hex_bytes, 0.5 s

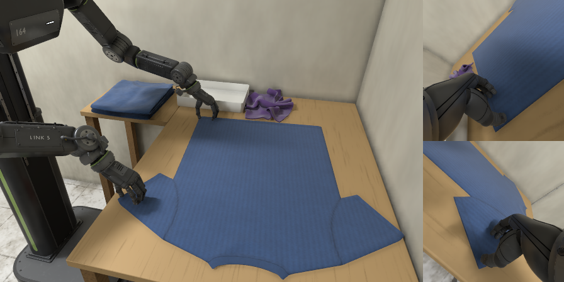R -225 590 641, 0 100 0, 98 0 -18, 41, tips 12 12 105, 18 66 106, 4 66 106, -10 67 102, -23 68 92. L -19 590 1106, 0 100 0, -98 0 18, 42, tips 13 -12 105, 18 -66 105, 4 -67 105, -10 -67 102, -24 -69 92. Base. Camera 612, 0 54 84, 100 0 0

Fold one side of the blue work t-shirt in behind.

8037FD8458008008007C88008008008008008008008008008008008008008008007FA8038488008008007B0800800800800800800800800800800800800800800800800800800
